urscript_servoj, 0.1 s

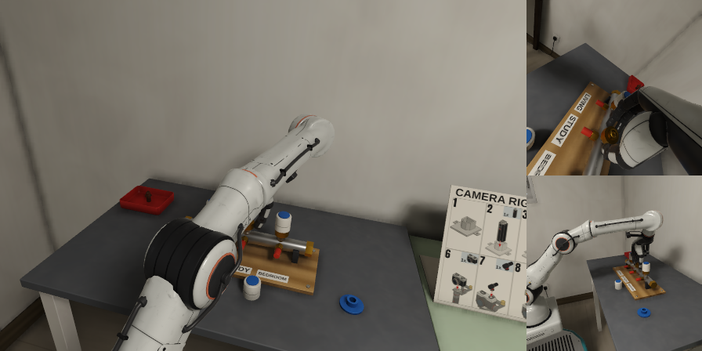R joints 27 37 47 -6 123 -140, 677 -166 100, 2 -1 -100, 28 96 -1, 32, tips 21 39 177, 34 93 178, 9 92 178, -14 57 94, -30 56 84. Torso joints 223. Base. Camera -55 -201 595, 90 0 -44, 4 -100 8
servoj([0.4734, 0.6511, 0.8222, -0.1014, 2.1507, -2.4351])
rq_move(196)
set_thumb([0.021, 0.039, 0.177])
set_index([0.034, 0.093, 0.178])
set_middle([0.009, 0.092, 0.178])
set_ring([-0.014, 0.057, 0.094])
set_little([-0.030, 0.056, 0.084])
set_torso([0.223])
set_base([0.000, 0.000, 0.0000])

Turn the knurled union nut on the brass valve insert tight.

servoj([0.4825, 0.5457, 0.9911, 0.0297, 1.9144, -2.1790])
rq_move(224)
set_thumb([0.022, 0.050, 0.174])
set_index([0.033, 0.089, 0.177])
set_middle([0.009, 0.089, 0.176])
set_ring([-0.014, 0.057, 0.093])
set_little([-0.030, 0.056, 0.083])
